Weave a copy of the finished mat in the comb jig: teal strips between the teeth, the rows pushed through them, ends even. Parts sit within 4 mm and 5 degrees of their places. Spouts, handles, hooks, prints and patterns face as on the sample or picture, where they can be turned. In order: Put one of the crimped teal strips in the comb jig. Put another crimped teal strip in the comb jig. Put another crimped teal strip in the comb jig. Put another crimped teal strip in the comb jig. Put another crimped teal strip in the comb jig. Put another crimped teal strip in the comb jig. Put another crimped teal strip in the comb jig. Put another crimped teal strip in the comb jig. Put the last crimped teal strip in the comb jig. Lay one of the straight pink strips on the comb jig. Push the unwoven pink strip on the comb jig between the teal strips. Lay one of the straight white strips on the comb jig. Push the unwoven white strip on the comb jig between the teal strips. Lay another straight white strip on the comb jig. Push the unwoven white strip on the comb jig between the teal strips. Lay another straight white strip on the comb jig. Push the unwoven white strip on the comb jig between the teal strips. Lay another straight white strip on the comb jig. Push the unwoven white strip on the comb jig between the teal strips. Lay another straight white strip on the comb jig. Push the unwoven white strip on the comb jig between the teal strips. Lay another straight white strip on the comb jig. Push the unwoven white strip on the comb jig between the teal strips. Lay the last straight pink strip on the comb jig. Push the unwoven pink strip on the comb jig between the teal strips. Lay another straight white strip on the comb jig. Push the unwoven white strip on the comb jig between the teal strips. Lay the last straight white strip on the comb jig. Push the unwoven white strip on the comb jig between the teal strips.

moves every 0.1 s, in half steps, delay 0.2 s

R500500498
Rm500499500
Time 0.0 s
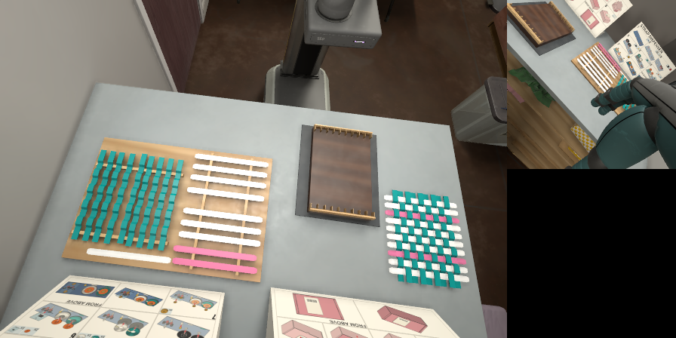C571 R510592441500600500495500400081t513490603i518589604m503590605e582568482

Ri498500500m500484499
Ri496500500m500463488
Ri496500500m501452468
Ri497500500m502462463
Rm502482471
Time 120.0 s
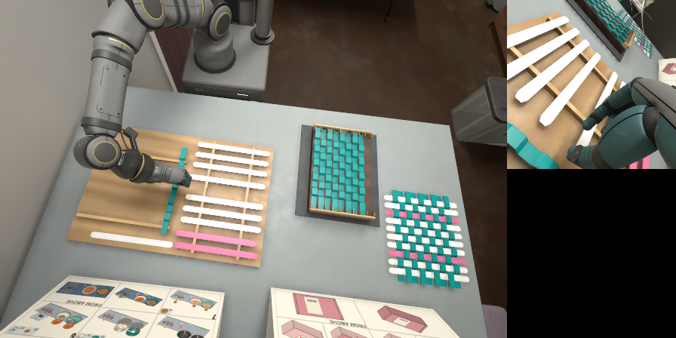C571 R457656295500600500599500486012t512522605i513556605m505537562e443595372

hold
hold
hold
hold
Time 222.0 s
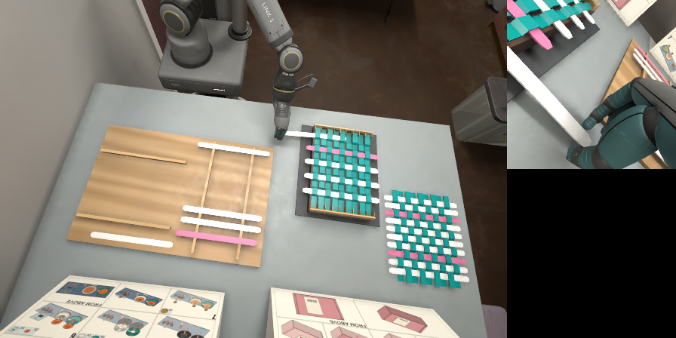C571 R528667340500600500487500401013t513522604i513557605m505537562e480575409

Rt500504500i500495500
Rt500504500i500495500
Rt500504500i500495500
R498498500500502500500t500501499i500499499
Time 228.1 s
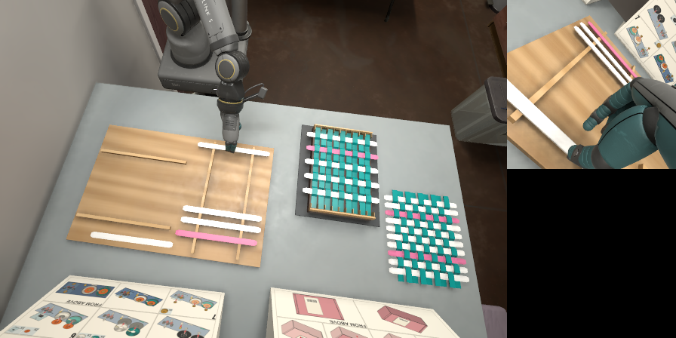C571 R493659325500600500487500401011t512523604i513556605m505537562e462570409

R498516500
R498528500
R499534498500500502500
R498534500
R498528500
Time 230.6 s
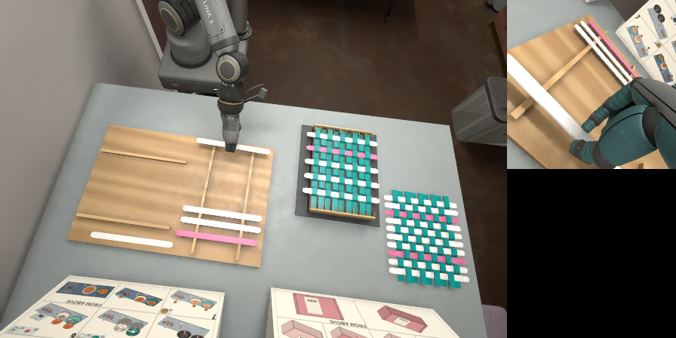C571 R493660325499600500487500401005t513528604i513553605m505537561e463570409

hold
R504486501
R512476503
R540464512498500500500
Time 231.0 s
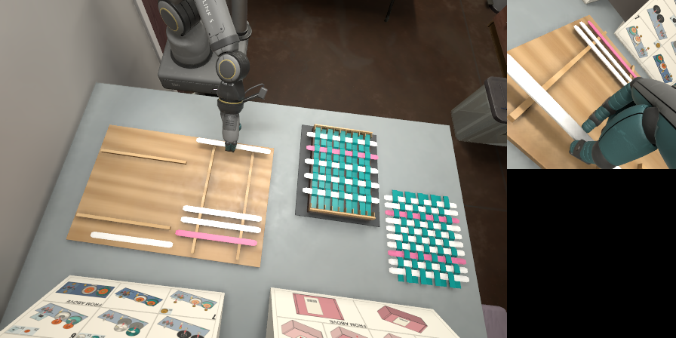C571 R493659325499600500487500401005t513527604i513553605m505537561e462570409

R569464521496498501500
R588470528
R594482530494498500500
R592494529496498501500
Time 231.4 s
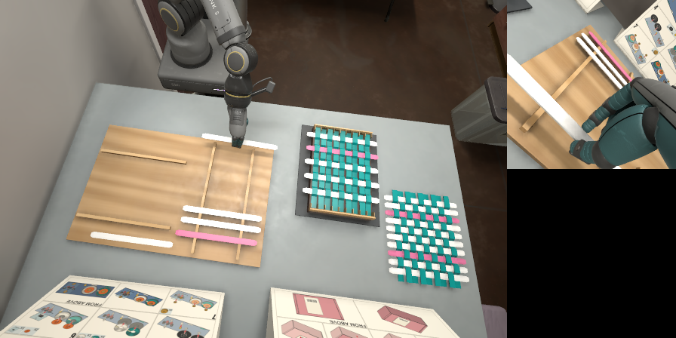C571 R499655327499600499487498401005t513527604i513553605m505537561e462569410

R592504529494498500500
R595522530494498500500
R594538530494498500500e566520492
R571546522496498501500
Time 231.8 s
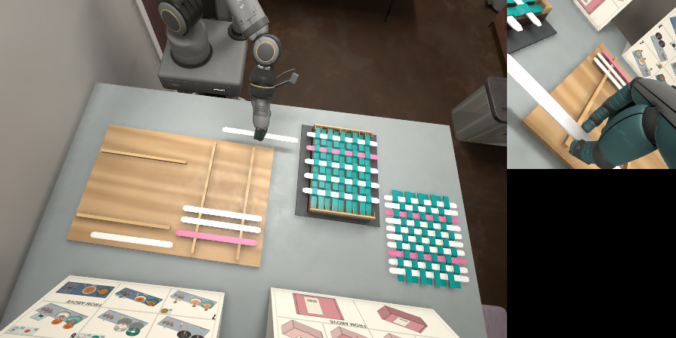C571 R512653331499600496488496401005t513527604i513553605m505537561e466570410

R544546513
R517532506
hold
R498506500
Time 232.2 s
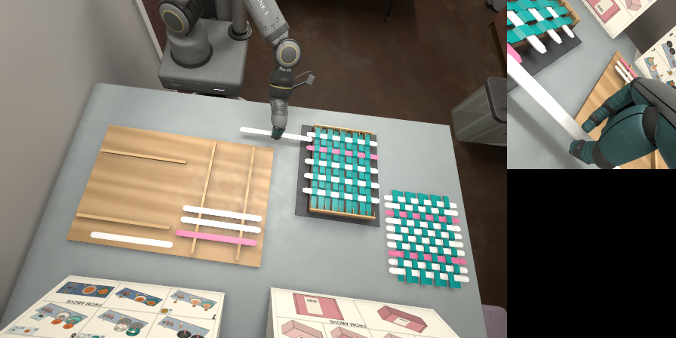C571 R525660335498600493489493401005t513527604i513553605m505537561e475573409

hold
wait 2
R505502497502500499500
R509504496504500499500
R517506496
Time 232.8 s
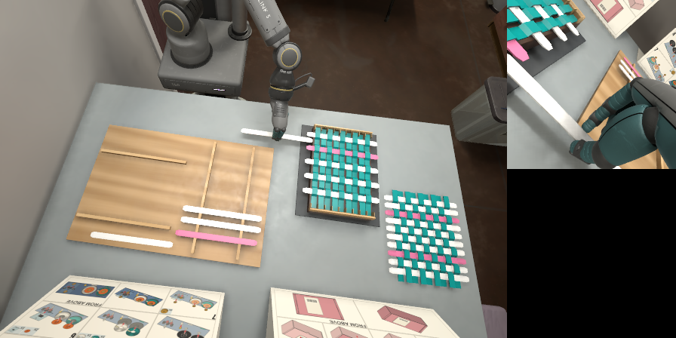C571 R525662335498600493489493401005t513527604i513553605m505537561e477574409

R522504495
R524504496
R524504496
R524502496
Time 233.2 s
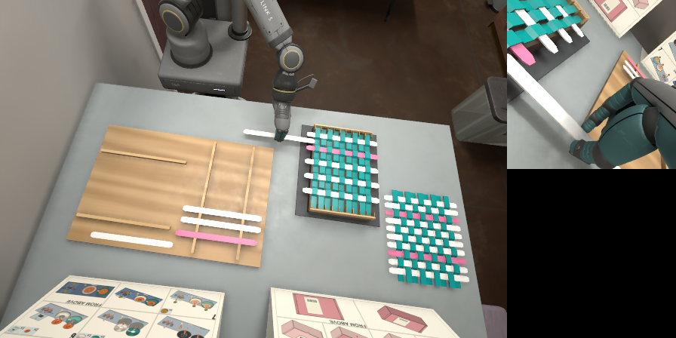C571 R527663335498600495489495401005t513527604i513553605m505537561e479575408

R526500496
R526498494
R526496494
R526496494
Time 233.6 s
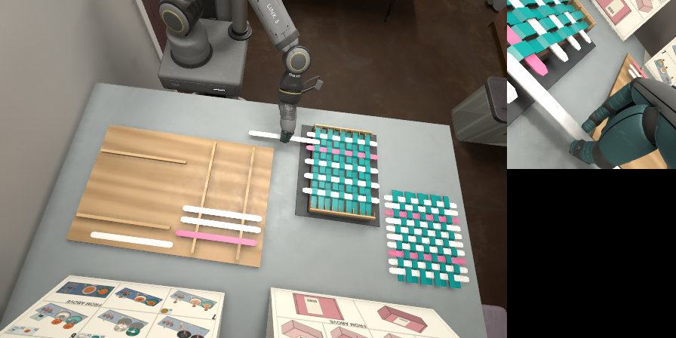C571 R531663334498600495489495401005t513527604i513553605m505537561e481576407

R526496496
R526498496
R526500496
R531500493
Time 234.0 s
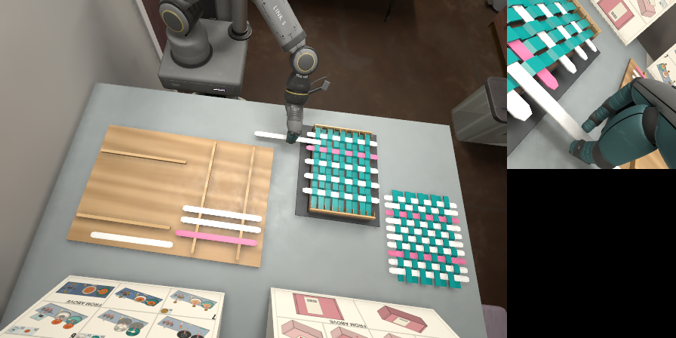C571 R535663334498600495489495401005t513527604i513553605m505537561e484578406

R537500493
R539500493
R536500495
R524500496
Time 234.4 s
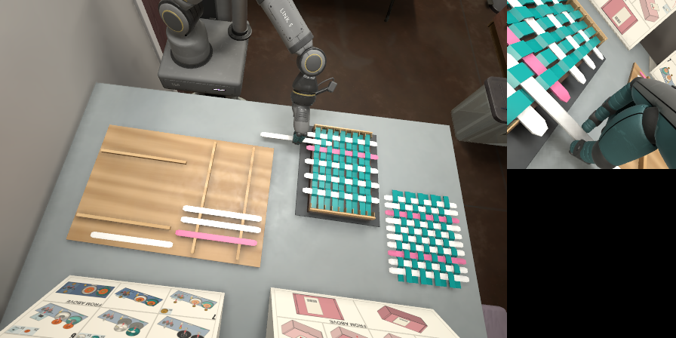C571 R541663333498600495489495401005t513527604i513553605m505537561e487580404

R513498497
hold
hold
hold
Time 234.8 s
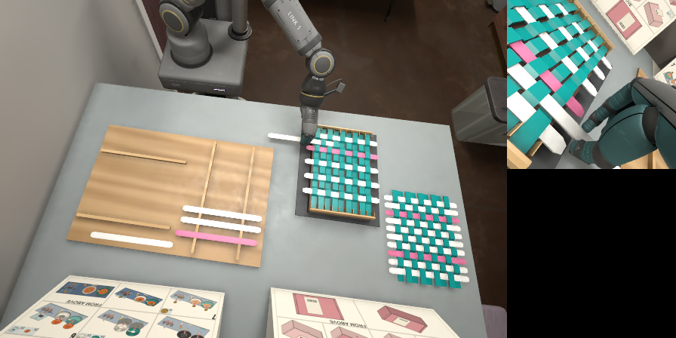C571 R546663332498600495489495401005t513527604i513553605m505537561e490582403

Rt500501500i500499500
Rt500501500i500499500
Rt500499500i500501500
Rt500498500i500502500
Rt500497500i500503500
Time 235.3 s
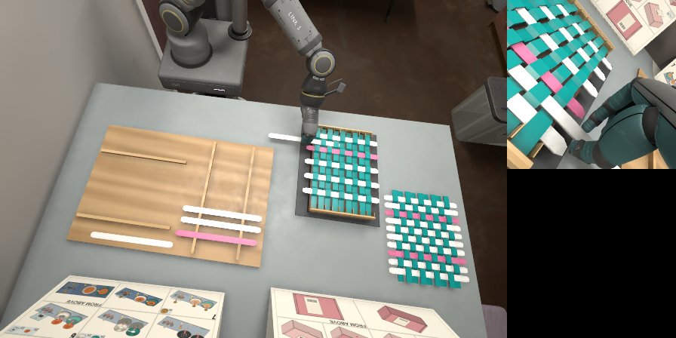C571 R546663332498600495489495401005t513527605i513553606m505537561e490582403

Rt500496500i500504500
Rt500496500i500502500m500500501
hold
Rt500498500
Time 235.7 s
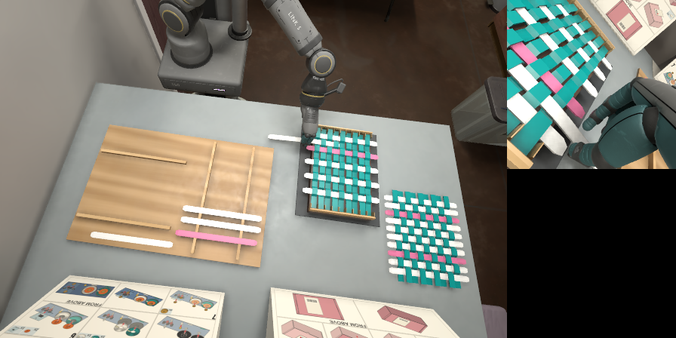C571 R546663332499600495489495401010t513524605i513556605m505537561e490582403

hold
R494496500
R487492501
R468490502502500499500
R443492506504502499500
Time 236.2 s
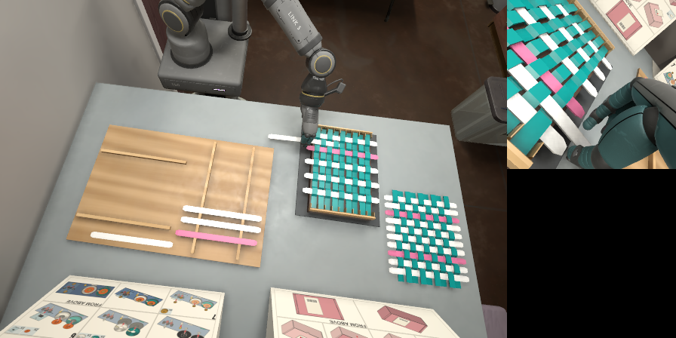C571 R546663332498600495489495401013t513522604i513557605m505537562e490582403

R419494509507502498500
R404496511507504498500
R408498512507504498500
R425498510
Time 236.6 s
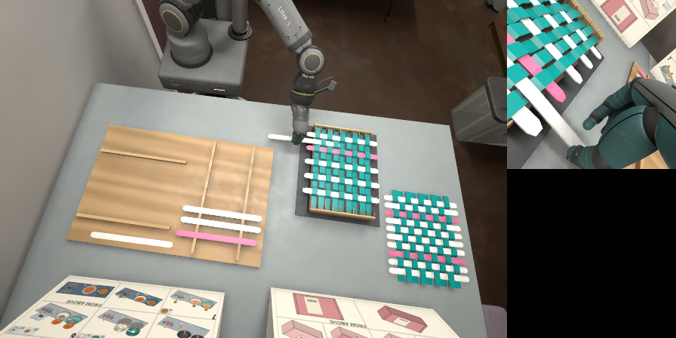C571 R537662333499600497488497401013t513522604i513557605m505537562e485579404

R451500506
hold
hold
hold
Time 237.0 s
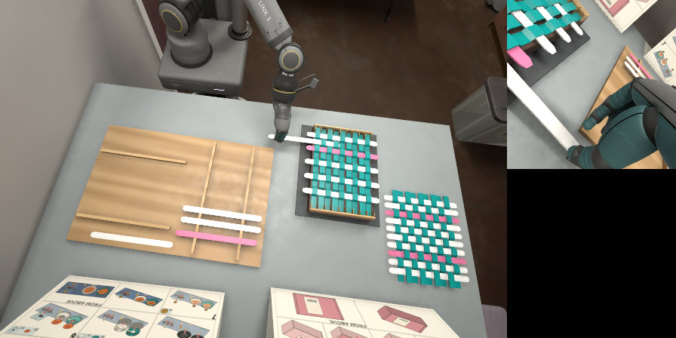C571 R526662335500600499487499401013t513522604i513557605m505537562e477574407

R496498499
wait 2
R500510502502502500500
R501520502502504500500
R501526502
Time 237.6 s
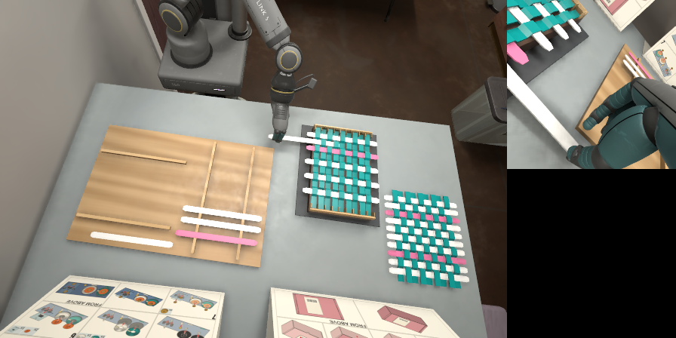C571 R526662335500600500487500401013t513522604i513557605m505537562e477574407

R500526502500504498500
R498518501
hold
R498504500500500500500
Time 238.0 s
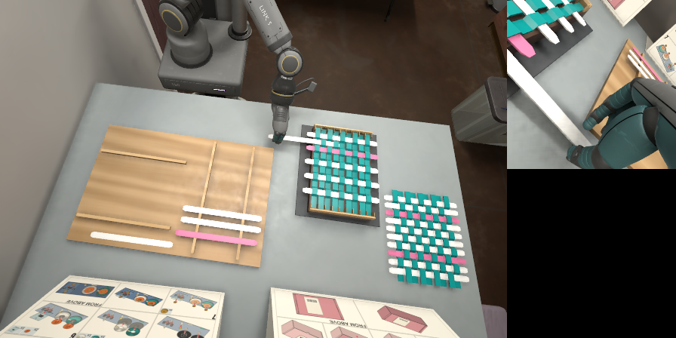C571 R526665335500600500485500401013t513522604i513557605m505537562e479575406

Rt500503500i500497500
Rt500505500i500495500
Rt500505500i500494500
Rt500505500i500494500
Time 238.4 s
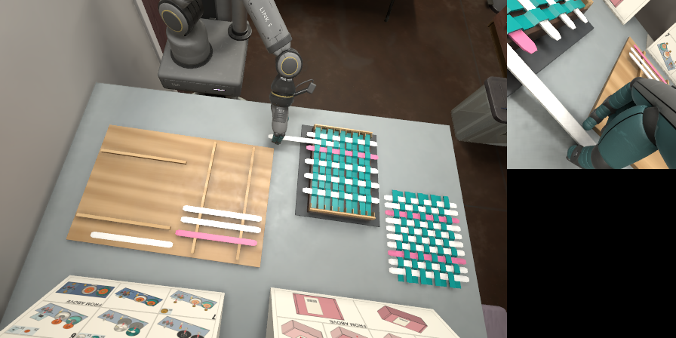C571 R526666335500600500485500401012t513522604i513556606m505537562e479575406

Rt500504500i501494500
R498498500t500501499i500498499
hold
R499492498t500501499m500500499
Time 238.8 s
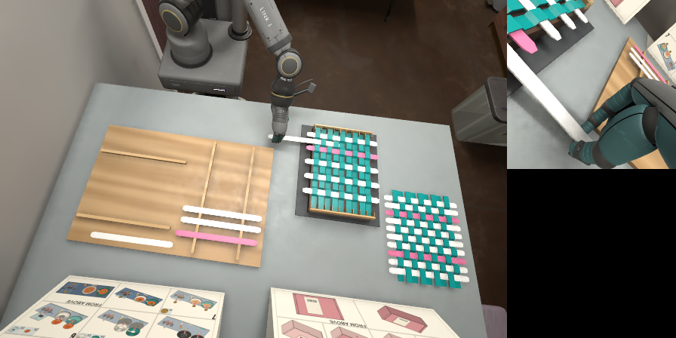C571 R526666335500600500485500401005t513526605i513551606m505537562e479575406

R497486497
R497482495
R495480497
hold
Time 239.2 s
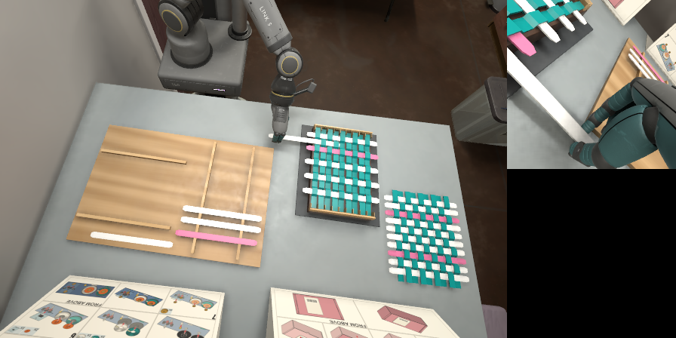C571 R526665335500600500485500401006t513526604i513551605m505537561e479575406

hold
hold
hold
R509498496
